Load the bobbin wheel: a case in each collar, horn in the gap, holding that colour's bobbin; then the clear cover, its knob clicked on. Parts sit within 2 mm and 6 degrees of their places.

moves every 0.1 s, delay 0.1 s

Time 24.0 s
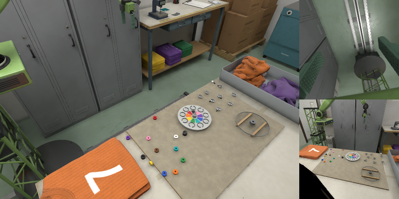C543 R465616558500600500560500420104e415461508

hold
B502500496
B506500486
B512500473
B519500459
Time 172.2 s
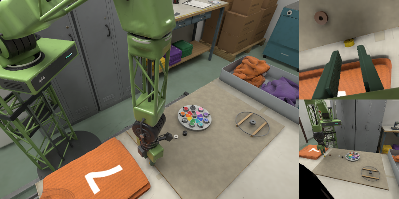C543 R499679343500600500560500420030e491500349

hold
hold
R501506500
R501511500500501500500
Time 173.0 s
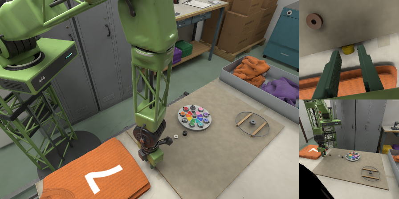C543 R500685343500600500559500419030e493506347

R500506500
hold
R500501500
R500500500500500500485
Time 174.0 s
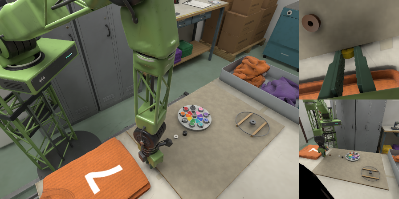C543 R500687343500600500559500419018e494509346

R500486500
R500480500501503502500
R502481501503506505500
R504487503505512509500
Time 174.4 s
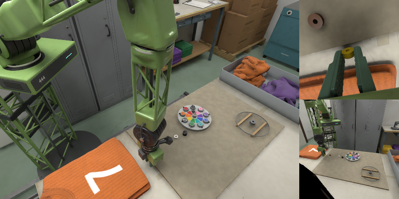C543 R500682343499600501558501418018e493504348

R506495505506517513500
R507499506506522518500
R508499507505525522500
R509498507503526524500
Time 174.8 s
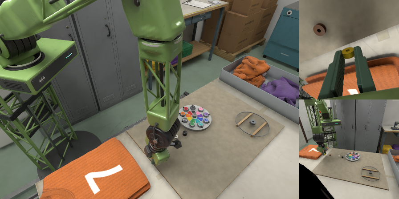C543 R502679345482598511535517408018e494504350

R509497506501525526500
R508497506500524527500
R509497506498523527500
R509497506496521527500
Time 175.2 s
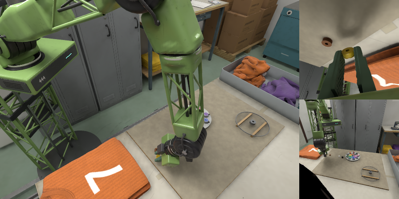C543 R506677348454585525491523403018e500515351

R509497506494519527500
R507500505494514522500
R505504503496510517500
R502505502498506510500
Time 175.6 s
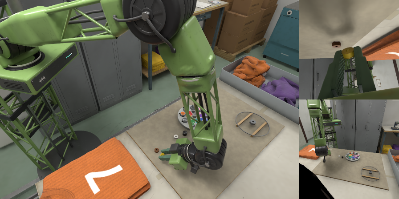C543 R510676350434567534459506409018e506530352

R501506501499503504500
hold
R500501500500500500500
hold
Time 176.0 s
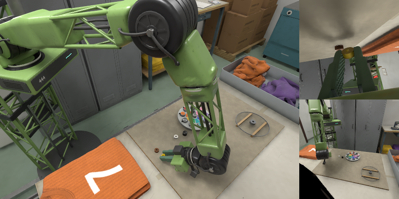C543 R510678351430561537454500411018e508536351

hold
R499504500
R500509500
R500510500
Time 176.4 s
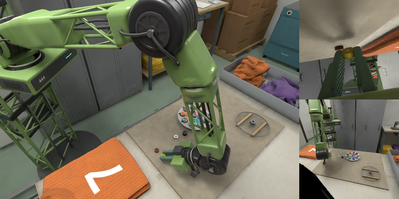C543 R510679351430561537454500411018e508537351

R500506500500500500514
R500503500
hold
hold
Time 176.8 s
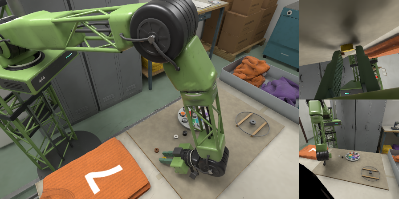C543 R510682351430561537454500411030e509540351

R501498500
R504490498
R508481496
R512473494
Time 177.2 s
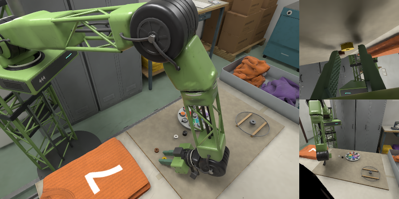C543 R511679350430561537454500411032e508537351

R513471493
R508480495
R502493498
R500500500
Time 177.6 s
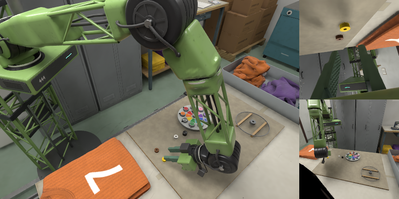C543 R515670348430562537454500411032e507532352

hold
hold
hold
R500501500498500497500
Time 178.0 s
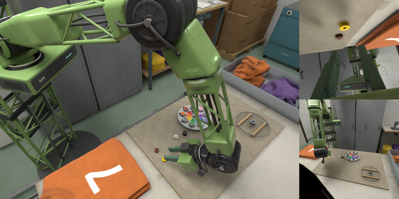C543 R515670348430561537454500411032e507532352

R500502500496500493500
R499503501493500486500
R499505501490500480500
R499505500488500477500
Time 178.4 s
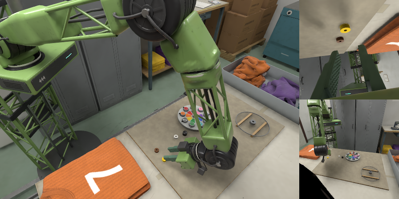C543 R515671348440573532454500411032e504520354

R500505500487500476500
R500504500488500476500
R500502500488500477500
R501502499488500477500
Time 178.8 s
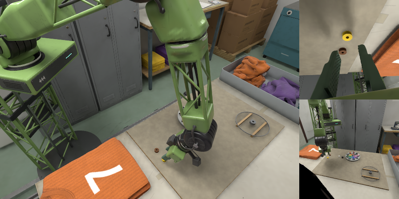C543 R515673348465592519454500411032e499508356

R502506499489500479500
R501512499491500482500
R501515499494500488500
R501514499496500494500
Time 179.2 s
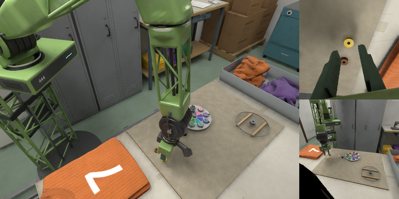C543 R515676348494600504454500411032e496500358

R501509500498500497500
hold
hold
hold
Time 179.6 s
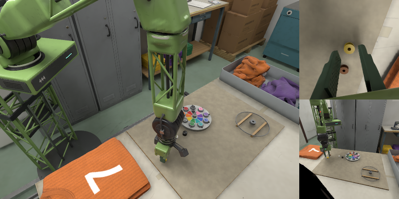C543 R515680348500600500454500411032e497503357

R500505500
R500510500
R500513500
R500511500
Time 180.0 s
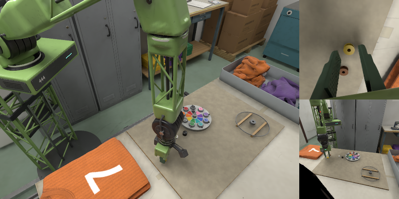C543 R515683348500600500454500411032e499506356

R500507500
hold
R500501500
R500500500500500500482
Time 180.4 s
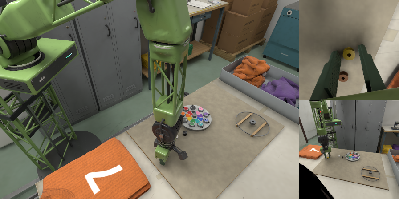C543 R515685348500600500454500411032e499508356

hold
hold
hold
hold
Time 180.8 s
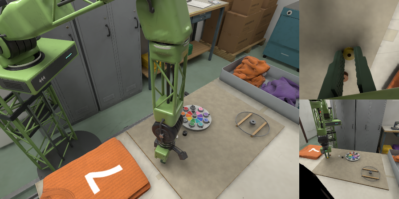C543 R515685348500600500454500411018e499508356

hold
R500493500
R501484501
R503470505
R508463512
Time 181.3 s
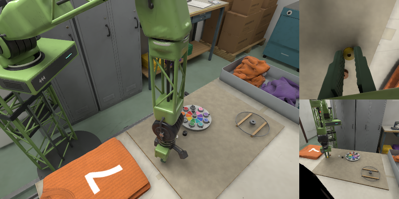C543 R515681348500600500454500411018e497501358

R514467525
R521478536
R527490546
R530497552
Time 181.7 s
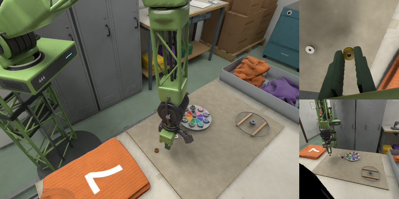C543 R521669358500600500454500411018e497493368

R531500555
R531500554
R530500553
R529501550
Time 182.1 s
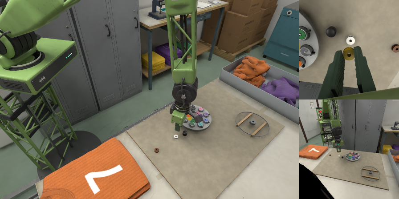C543 R534668380500600500454500411018e504493388

R524501541
R517502530
R510506517
R505509508
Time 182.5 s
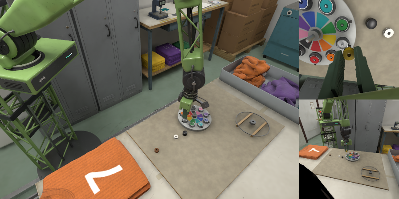C543 R544669398500600500454500411018e509495404

R502507502
hold
hold
R499507500
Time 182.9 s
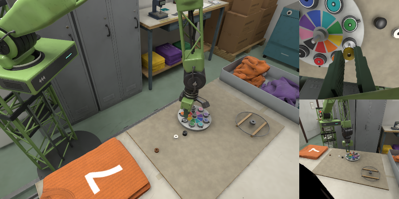C543 R545671400500600500454500411018e510498405

R499514501
R500516500
R500512500
R500508500
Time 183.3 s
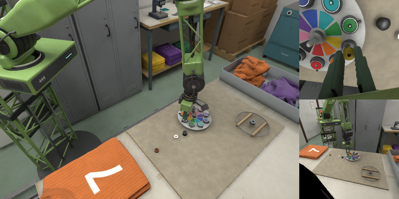C543 R545676400500600500454500411018e512502405

R500507500
R500505500
R500504500
R500503500
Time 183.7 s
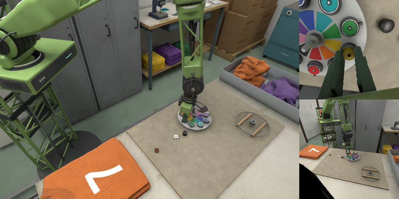C543 R545679400500600500454500411019e514504405

hold
hold
hold
R500499500500500500510
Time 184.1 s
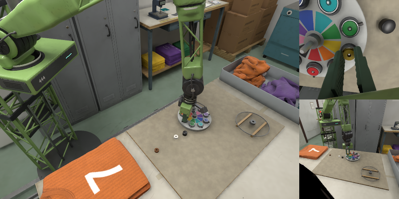C543 R545679400500600500454500411018e514505405

R500499500500500500507
hold
hold
hold
R500492500
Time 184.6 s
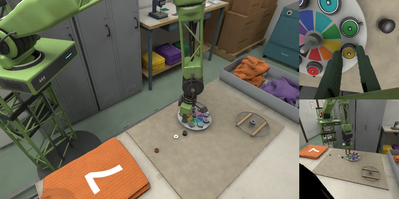C543 R545679400500600500454500411025e514505405

R501483500500500500516
R506473500
R514471499
R528478498
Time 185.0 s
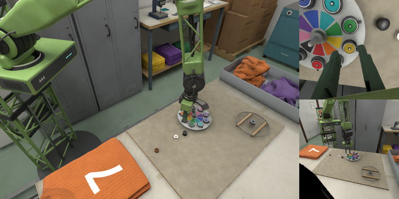C543 R546673400500600500454500411037e511499405

R540489498
R553497497
R559499496
R562500496
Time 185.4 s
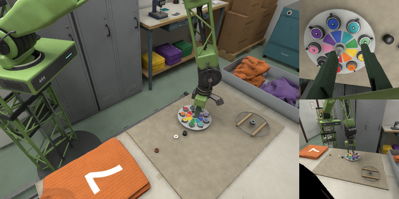C543 R562666399499600500454500411041e511500406

R562501496
R562501496
R562501496
R562501496
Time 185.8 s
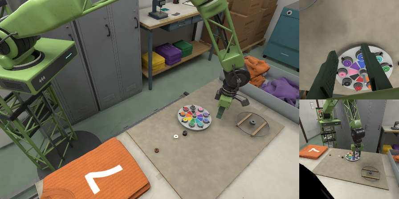C543 R588666397499600500454500411041e518513407

R562501496
R560502496
R556504497
R546511498
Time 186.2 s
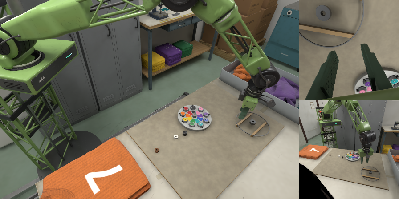C543 R617667396499600500454500411041e526538407

R535518498
R522520499
R511516500
R503508500
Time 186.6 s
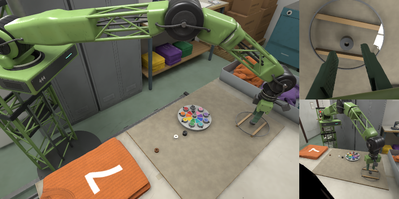C543 R630672395499600500454500411041e529554407

hold
hold
R501500500
hold
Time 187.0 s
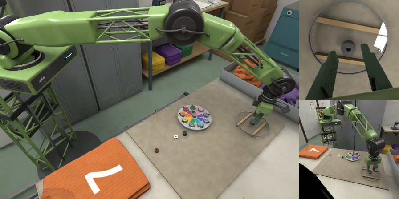C543 R630674395500600500454500411041e529557407

hold
R499506501
R499513501
R500517501
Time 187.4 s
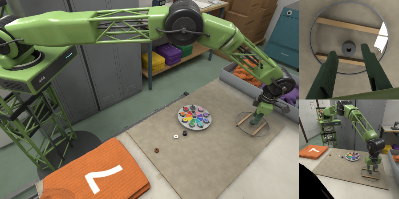C543 R630676395500600500454500411041e530559407

R500514501
R499509501
R500505500
hold
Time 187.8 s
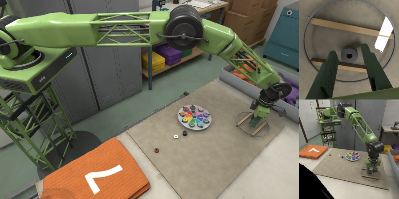C543 R630681396500600500454500411041e530562408

hold
R500500500500500500477
hold
R500500500
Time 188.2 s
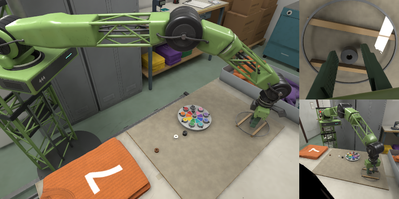C543 R630682395500600500454500411037e530563408

hold
hold
R500500500500500500492
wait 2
R493492501
R486483502
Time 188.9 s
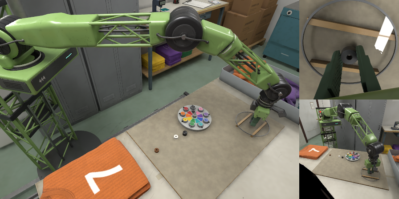C543 R630682395500600500454500411025e530563407

R476472504
R468468505
R459467507
R450472508
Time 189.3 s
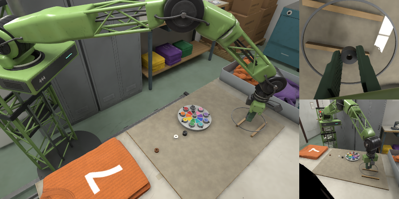C543 R621672397500600500454500411025e527542408

R443482510
R439491510
R438498510
R438500510
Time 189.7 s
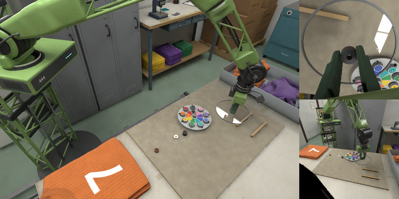C543 R595664401501600500454500411025e518512410

R439500510
R441500510
R447501508
R458502506
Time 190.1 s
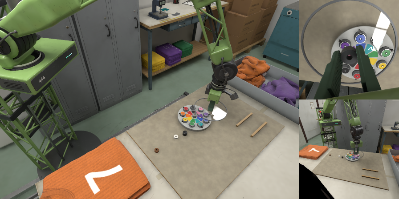C543 R572664405501600500454500411025e513501411

R472504504
R485509502
R494509501
hold
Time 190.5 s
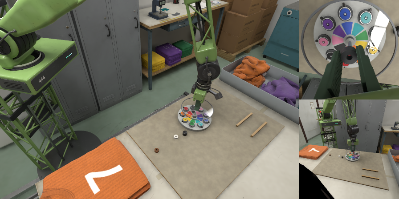C543 R559666407500600500454500411025e511497412

hold
hold
hold
R500505500
R500509500
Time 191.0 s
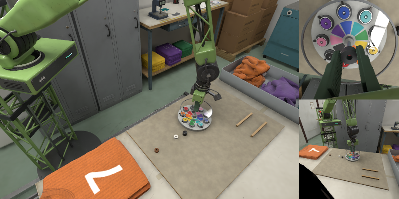C543 R559667407500600500454500411025e511498412

R501510500
R501507500
R500508500
R500510500
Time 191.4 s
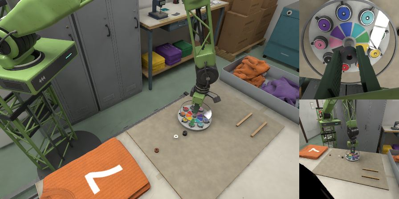C543 R559670407500600500454500411025e513501412

R500511500
R500510500
R500508500
R500506500
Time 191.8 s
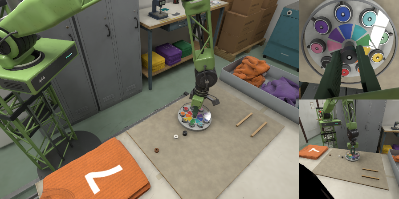C543 R559675407500600500454500411025e515505412

R500504500
R500503500
hold
hold
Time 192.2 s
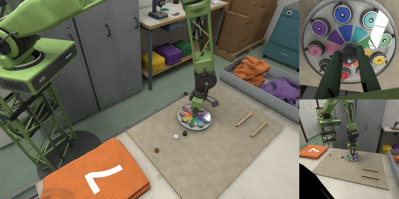C543 R559677407500600500454500411025e516507412

hold
R500499500500500500510
hold
hold
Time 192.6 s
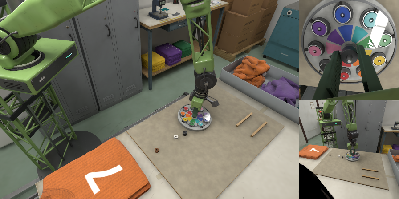C543 R559677407500600500454500411033e516507412

hold
hold
R500493500
R500485499500500500495
R497476495
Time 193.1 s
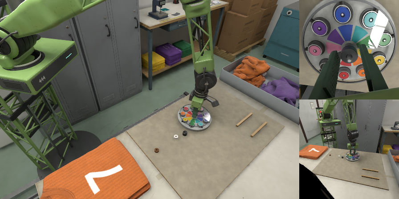C543 R559676407500600500454500411036e515506412

R493474489
R486481478
R480492469
R475503461
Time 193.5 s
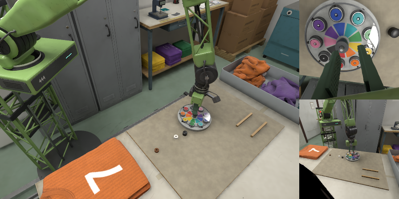C543 R556666402500600500454500411031e510497408

R473510458
R476519464
R483526473
R490524486
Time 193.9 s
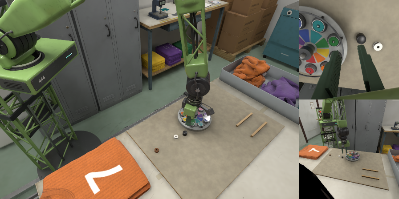C543 R545670386500600500454500411031e508498394

R495515493
R498506498
R500503500
hold
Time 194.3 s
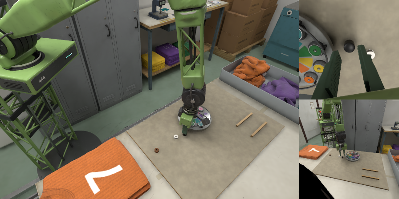C543 R543677382500600500454500411031e510503390

hold
hold
hold
R500501500500483500505
R500502500500466500500
